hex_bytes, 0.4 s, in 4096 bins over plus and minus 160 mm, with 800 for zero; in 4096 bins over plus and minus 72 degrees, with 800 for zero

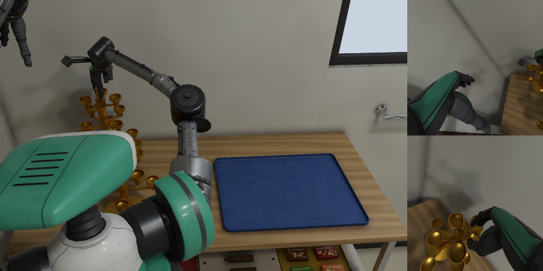R -347 668 1177, 2 100 0, -38 1 93, 27, tips 16 28 124, 24 71 125, 6 70 125, -10 42 57, -22 41 52. L -439 380 861, -9 99 8, 75 12 -65, 96, tips 15 12 123, 21 -106 124, 4 -106 125, -13 -107 122, -28 -104 102. Base. Camera 967, 1 58 81, 100 -1 0

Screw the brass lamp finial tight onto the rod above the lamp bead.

7F88097FF7F980147FCBE7FC8567F38057DE7F57FE7E57F87FE7FE81A7FC80080D800800800800800800000800800800800800800800800800800800800800800800800800800
